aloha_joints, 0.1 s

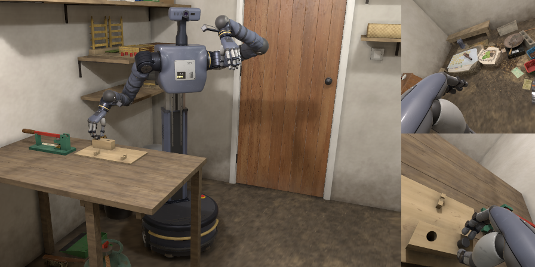R joints -41 12 49 134 20 -76 32, 212 -518 878, 0 1 -100, 56 -83 0, 25, tips 15 28 125, 23 68 125, 6 67 125, -10 40 66, -22 39 60. L joints 109 26 -74 93 74 -98 64, 560 69 1280, 0 0 -100, -100 0 0, 96, tips 15 12 123, 21 -106 124, 4 -106 125, -13 -107 122, -28 -104 102. Torso joints 745. Base. Camera 2286 -678 1522, -90 32 -30, 33 94 2
[1.908, 0.450, -1.298, 1.619, 1.298, -1.714, 1.112, 1.00, 0.015, 0.012, 0.123, 0.021, -0.106, 0.124, 0.004, -0.106, 0.125, -0.013, -0.107, 0.122, -0.028, -0.104, 0.102, -0.714, 0.210, 0.863, 2.346, 0.352, -1.321, 0.551, 0.26, 0.015, 0.028, 0.125, 0.023, 0.068, 0.125, 0.006, 0.067, 0.125, -0.010, 0.040, 0.066, -0.022, 0.039, 0.060, 0.745, 0.000, 0.000, 0.000]

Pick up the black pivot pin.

[1.908, 0.450, -1.298, 1.620, 1.298, -1.714, 1.112, 1.00, 0.015, 0.012, 0.123, 0.021, -0.106, 0.124, 0.004, -0.106, 0.125, -0.013, -0.107, 0.122, -0.028, -0.104, 0.102, -0.713, 0.202, 0.855, 2.335, 0.344, -1.302, 0.547, 0.17, 0.015, 0.033, 0.125, 0.023, 0.064, 0.125, 0.006, 0.062, 0.125, -0.010, 0.040, 0.066, -0.021, 0.039, 0.060, 0.745, 0.000, 0.000, 0.000]
